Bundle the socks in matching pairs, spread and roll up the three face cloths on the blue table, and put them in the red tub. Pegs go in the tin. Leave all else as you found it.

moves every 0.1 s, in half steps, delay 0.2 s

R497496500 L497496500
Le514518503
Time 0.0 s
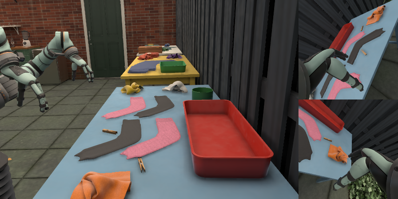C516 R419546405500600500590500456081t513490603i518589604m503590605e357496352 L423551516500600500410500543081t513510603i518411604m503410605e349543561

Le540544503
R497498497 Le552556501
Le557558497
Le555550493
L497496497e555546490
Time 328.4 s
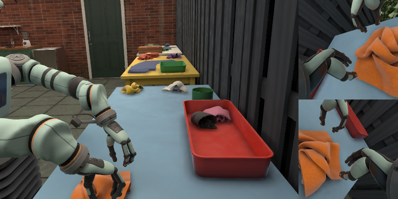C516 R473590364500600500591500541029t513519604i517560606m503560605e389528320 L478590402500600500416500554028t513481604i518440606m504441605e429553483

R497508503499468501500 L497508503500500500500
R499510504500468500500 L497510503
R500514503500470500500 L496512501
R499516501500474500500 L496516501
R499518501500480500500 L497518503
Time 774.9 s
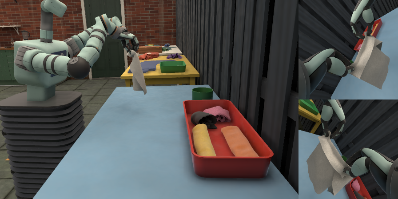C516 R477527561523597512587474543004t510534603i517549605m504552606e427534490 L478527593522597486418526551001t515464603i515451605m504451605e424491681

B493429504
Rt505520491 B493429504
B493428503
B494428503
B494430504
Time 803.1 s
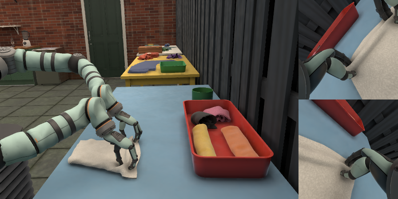C516 R480601415501600499591498458020t512525604i518557605m504558605e401567376 L480601459502600499401502514016t513474603i518446604m504443605e418534522

R497500500i499491497m500495499 L497502500
Rt502513495i499490497 Lt501488496i500510497m500504500
R497502500t502514494m500495499 L497504500t500487495i500511496m500505499
Ri500489496m500494498 Lt500486494i500512496m500506499
Rt502513494i500489496
R499504499t502511496i500490497m500495499
Rt502513495 Lt500486494
Rt502515493i499488496m500494498 Lt500485493i499512495m500506498
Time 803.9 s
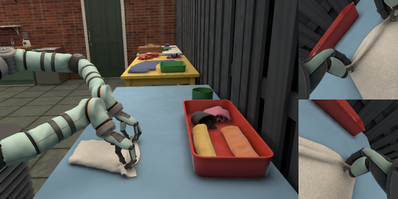C516 R480601415502600499591498458002t513536602i518550604m503551604e401568376 L480601458502600499401502514003t515465602i518451604m503449604e418534522

Rt502516492i499487495 Li499513495
Rm501493497
hold
Lt500484493
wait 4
R497494500500498500500 L496496501m501506498
R494484500500496500500 L496486501500500500500
R493470501501494499500 L494470503t500484493i499514495
R489456503500492497500 L489456503
R482444507499492499500 L484444504500500497500t500483493m500506498
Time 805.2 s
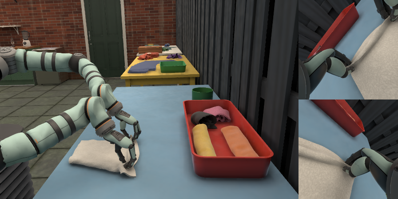C516 R480599415502600499591498460001t513536602i517549604m504550604e401568376 L480599459502600499401502514002t515465602i518451604m504451604e418533523

R480436509499490499500t502517493 L482438507i500514494
R477436511500490497500 L479436510500500497500
R473438513500490497500 L475438511500500497500t501482492i500515494m500507497
R469440514499490499500t502517492i500486494e507490499 L473440513
R468440516499490499500e508488500 L470440513499500499500
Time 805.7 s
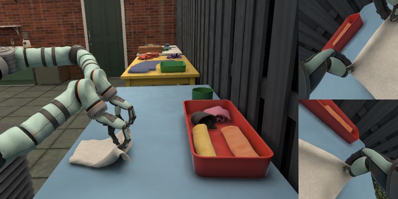C516 R475584417505600499595495468001t513536602i517550605m504550604e402566374 L476584460505600499401505514002t515465603i517451605m504451604e417525529

R466442514497492497500m500492497e507490504 L469440514500500497500
R465442516499492499500 L466442514
R462444516499492499500i498486495 L463444514500500500500e485458521
R460446514499492499500 L463446514
R458448514500492500500e509488508 L460448514501500499500
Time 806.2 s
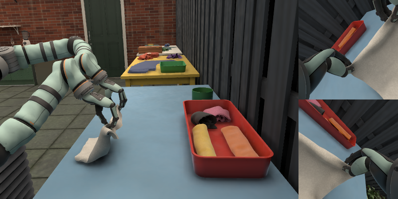C516 R466568421507600498597492477001t515536603i519549605m504550605e403564374 L468568464507600499401508514002t515465603i516451605m503451604e414515536

R456448513501492499500t501518491i498486494e516466487 L459448513500500497500
R455446514500492497500e521440467 L456448513
R453448513499492499500m500492497e524418456 L456448513500500500500
R453448513500492500500e520404455 L458448511501500499500
R455448511500492500500e514400460 L455448511500500497500
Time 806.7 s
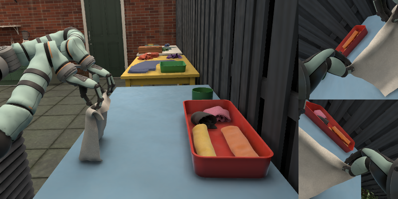C516 R455554425511599499598489485001t515536603i519549605m504549605e406557372 L457554468510600498401510514002t515465603i516451605m503451604e408504543

R455446511500492500500t501519491e507400467 L455446511
R455448511501492499500i498485494e501406476 L455450511501500499500
R459454510501492499500e497422483 L462456510500500497500
R466462506500494500500e494436486 L467464507
R476472504500496500500e494454492 L476472504
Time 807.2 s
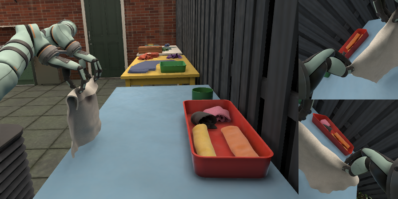C516 R443541428513599499599487492001t515536603i519549605m503549605e409529362 L445541472513599498402513514001t515465603i516451605m503451604e401495549

R483480503e497476497 L483480503
R489488503e500490500 L490488501501500499500
Re500496500
hold
R499496499500498500500
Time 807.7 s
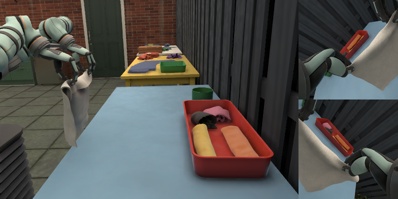C516 R439536430514599499599486495001t515535603i519549605m503549605e408517360 L441536473514599498402514514001t515465603i516451605m503451604e397491551

hold
hold
hold
hold
hold
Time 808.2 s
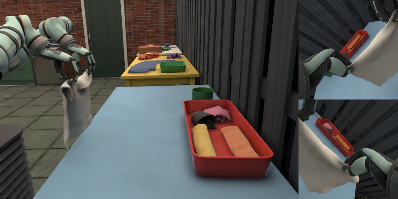C516 R439536429514599499599486495001t515535603i519549605m503549605e408517359 L441536473514599498402514514001t515465603i516451605m503451604e397491551

hold
hold
hold
hold
hold
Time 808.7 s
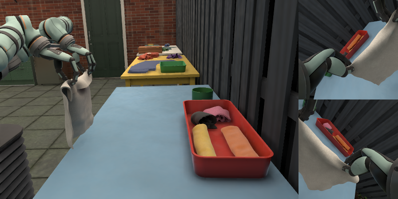C516 R439536430514599499599486495001t515535603i519549605m503549605e408517359 L441536473513599498402514514001t515465603i516451605m503451604e397491551

hold
hold
hold
hold
hold
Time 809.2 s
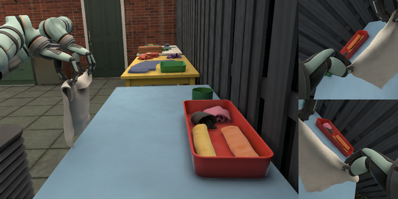C516 R439536430514599499599486495001t515535603i519549605m503549605e408517359 L441536473514599498402514514001t515465603i516451605m503451604e397491551

hold
hold
hold
hold
hold
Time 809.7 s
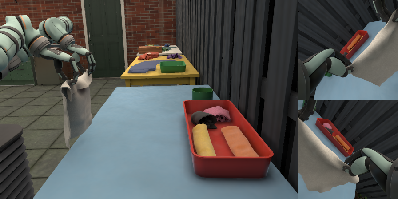C516 R439536430514599499599486495001t515535603i519549605m503549605e408517359 L441536473513599498402514514001t515465603i516451605m503451605e397491551

hold
hold
hold
hold
hold
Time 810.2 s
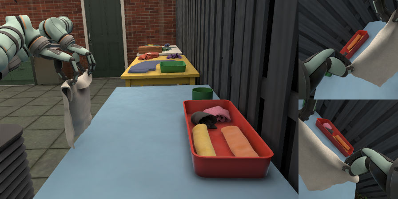C516 R439536430514599499599486495001t515535603i519549605m503549605e408517359 L441536473514599498402514514001t515465603i516451605m503451605e397491551

hold
hold
hold
hold
hold
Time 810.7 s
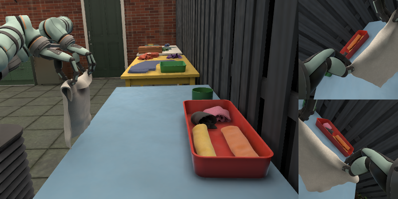C516 R439536430514599499599486495001t515535603i519549605m503549605e408517359 L441536473513599498402514514001t515465603i516451605m503451605e397491551

hold
hold
hold
hold
hold
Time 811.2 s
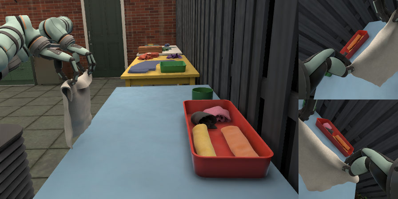C516 R439536430514599499599486495001t515535603i519549605m503549605e408517359 L441536473513599498402514514001t515465603i516451605m503451605e397491551

hold
hold
hold
hold
hold
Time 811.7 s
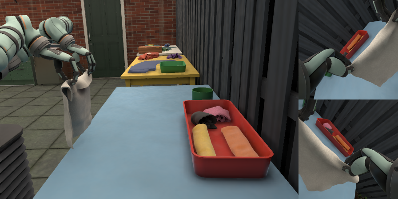C516 R439536430514599499599486495001t515535603i519549605m503549605e408517359 L441536473513599498402514514001t515465603i516451605m503451605e397491551

R501502496501502499500 L501502496500498500500
R506508491500504497500 L507508490499496499500
R513514487500504497500 L514514486499496496500
R520520486500504497500 L518518484499496496500
R525526486500506494500 L525524486500496494500
R531530489499506493500 L531530489500496494500
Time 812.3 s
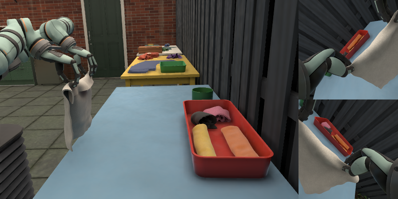C516 R441538428515599499599485493001t515535603i519549605m503549605e408520358 L443538471515599498402515512001t515465603i516451605m503451605e400492549

R537530497 L535530498499498496500
R538528507500500497500e504560518 L538528507499500496500
R541528513500500494500 L540528514500500494500
R541530515500500494500 L541530515500500494500
R538532513500500494500 L541530513
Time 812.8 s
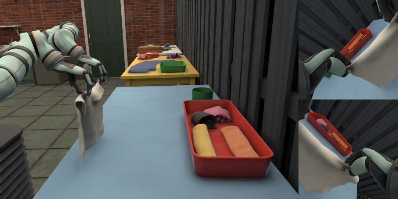C516 R451547426518598498598482490001t515535603i519549605m503549605e408532360 L453547470518598498402518509001t515465603i516451605m503451605e405498546

R538532510 L538532510499500496500
R538532507500500497500 L538532507
R537532506499500496500 L537532506500500497500
R537534506500500494500 L535534507500500497500
R537534506 L537534506499500496500
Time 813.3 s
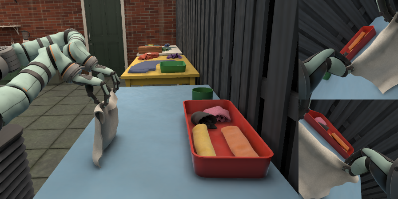C516 R464557430521598498597479490001t515536603i519549605m503549605e409543366 L466557473521598498403521509001t515465603i516451605m503451605e408508546

R534534506 L535534504
R535534504501498496500 L535534504500500497500
R535534504 L534536503
R534536503500500497500 L534536503500500497500
R534536500 L534536503499500496500
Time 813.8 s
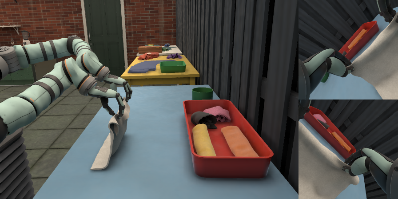C516 R474567431524597498597476490001t515536603i519549605m503549605e409547368 L476567475523597498403523509001t515465603i516451605m503451605e410515544

R534536503500500497500 L534534500
R533536501 L534536500500500497500
R534536500 L534538500e513526476
R537536500 L535536498e513524473
R538536498 L535536498e513528470
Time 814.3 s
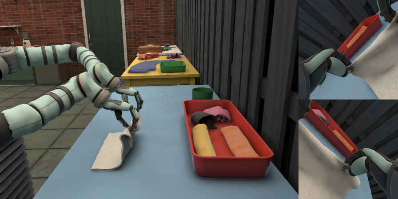C516 R484578431525597497596475490001t515536603i519549605m503549605e409550373 L486578475524597497404525509001t515465603i516451605m503451605e413523540

R535536498 L535536498500500500500
R531536497501498501500 L531538497500500503500
R521538499503500508500 L521540499501500510500
R510540499503500517500 L511540500503500517500
R503534500504500521500 L503534500501500521500
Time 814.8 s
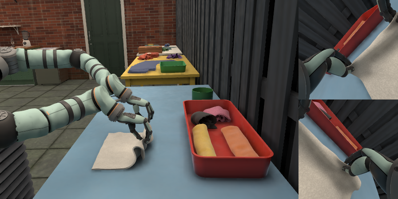C516 R494589431524597497597476490001t515536603i519549605m503549605e410552379 L496589475523597497403523509001t515465603i516451605m503451605e416530532

R500526500503500520500 L499526499500500520500
R497516500501500516500 L497516497501500516500
R494508500501500513500 L496510499501500510500i501516493
R494504500 L496502499500500506500
L496500499t500482491
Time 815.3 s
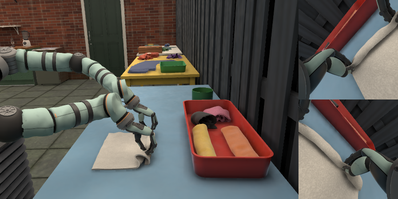C516 R496599431506600500599494489001t515535603i519549605m503549605e411551387 L498599475505600499401505510002t515465603i516451605m503451605e418533524

hold
hold
hold
R500496497499500496500 L500494500500500494500
R503492497499500490500 L504490499500500489500
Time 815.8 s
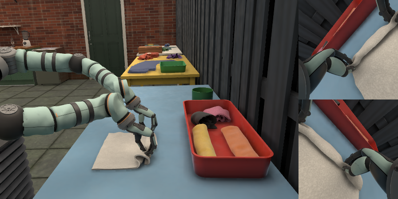C516 R496599431504600500599496490000t515535603i519548605m503549605e411551388 L498600475503600499401503510000t518465603i521452605m503454603e418534524

R508488497499498484500 L508486500500500483500
R513486499497498480500 L514484500500500480500i496515494
R520488497497500477500 L520486500499500479500e501504493
R527492496499500479500 L527490499499500479500m500504498
R531496497499500484500 L533496498500500483500t498482491
